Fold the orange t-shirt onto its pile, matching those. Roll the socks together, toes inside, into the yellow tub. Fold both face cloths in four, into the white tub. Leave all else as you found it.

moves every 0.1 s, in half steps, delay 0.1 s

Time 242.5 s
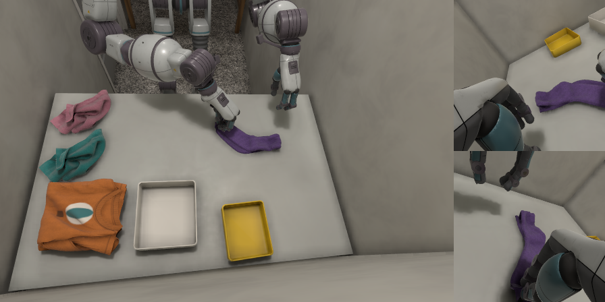C565 R519697369499600501580502441000t520547654i529562655m506561654e404675438 L568678388500600500465500594042t521473653i530411655m506411655e561680512

R518482487517500523500e539458419
R521484485518500525500e547452416
R521492485522500528500e555450417
R525492482522500530500e560440414
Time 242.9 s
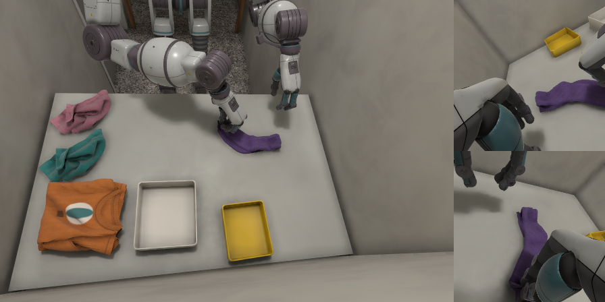C565 R522693367481597514578524442000t520547654i529562655m506561654e413667424 L568678388500600500465500594042t521473653i530411655m506411655e561680512

R525494480522502530500e562432414
R525496480522502530500e562428423
R523502481522500530500e563430431
R521504483520500527500e560432440
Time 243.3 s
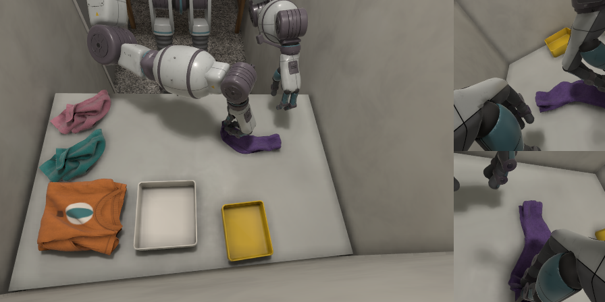C565 R526692364461587529570549448000t520547654i529562655m506561654e425654407 L568678388500600500465500594042t521473653i530411655m506411655e561680512

R518506487519500523500e556436450
R514508488517500521500e549442459
R514512490513500518500e547448469
R509516491512500516500e544458478
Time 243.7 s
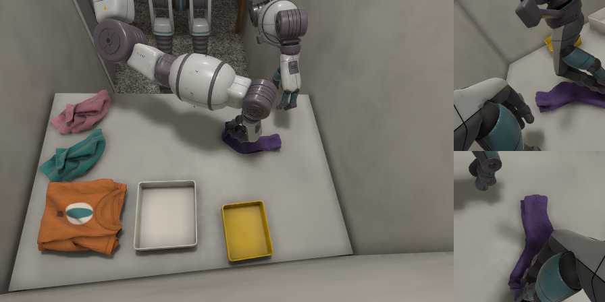C565 R529693362446575539560567456000t520547654i529562655m506561654e437641396 L568678388500600500465500594042t521473653i530411655m506411655e561680512

R509510491510500514500e541464484
R507512495508500511500t504531487e536472489
R507512497507502509500e529478492
R505504497503500505500
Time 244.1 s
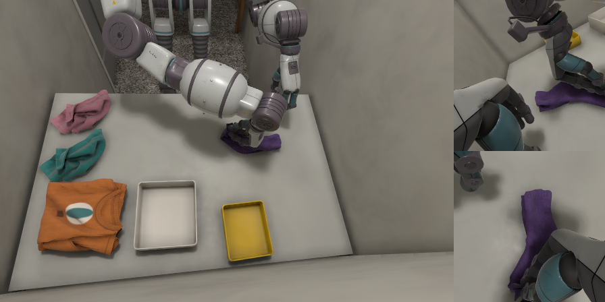C565 R531696361439566545553575461000t520547654i529562655m506561654e446633392 L568679389500600500465500594042t521473653i530411655m506411655e561680512

R500502498502500502500
hold
hold
hold
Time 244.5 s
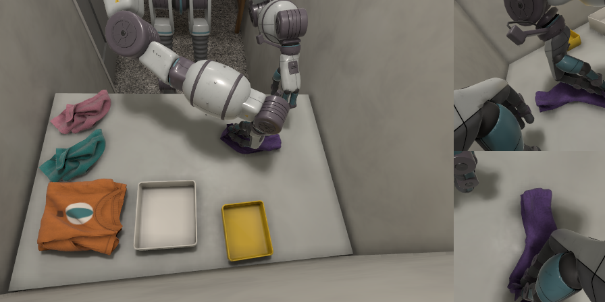C565 R531696360438564546551577462000t520547654i529562655m506561654e448631392 L568678388500600500465500594042t521473653i530411655m506411655e561680512

R504498499498500498500e495494495
R507494495497500495500e491488491
R511490492495500493500e490484488
R512492490493500491500e488486488
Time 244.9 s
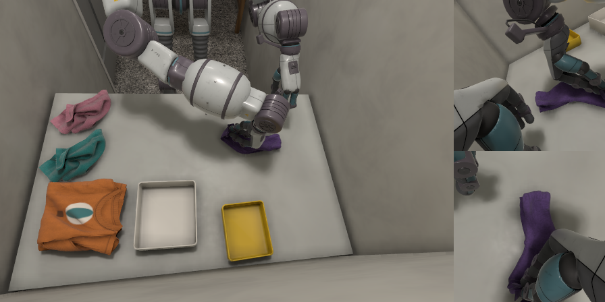C565 R532695360440566544553575461000t520547654i529562655m506561654e448630391 L568678388500600500465500594042t521473653i530411655m506411655e561680512

R513498492494500489500e487494492
R514502490494500489500
R511506492493500491500
R507506495495500493500
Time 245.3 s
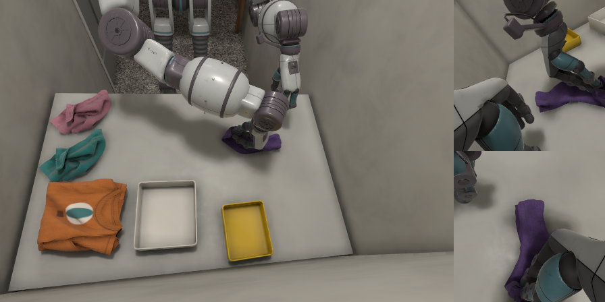C565 R535695358444572541558569457000t520547654i529562655m506561654e446628389 L568678388500600500465500594042t521473653i530411655m506411655e561680512

R504504499497500495500
hold
hold
hold
R500500500498500498500t504527489i499484493m500494496
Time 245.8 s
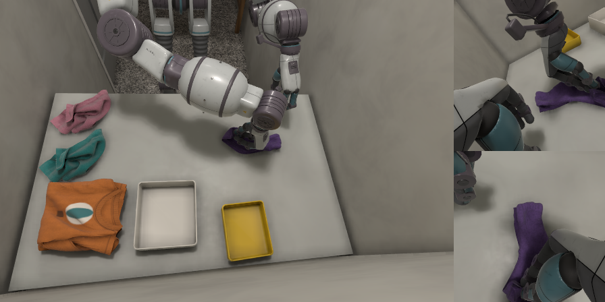C565 R536696357446574540560567456000t520547654i529562655m506561654e444629389 L568678388500600500465500594042t521473653i530411655m506411655e561680512

R498498500497500495500t502511495i500499498m500506499
R498498500493500491500t502491499i502514501m500519501
R498496502492500489500t502485500i503521500m500516501
R497496504490500486500t502482501i501520500m500515501
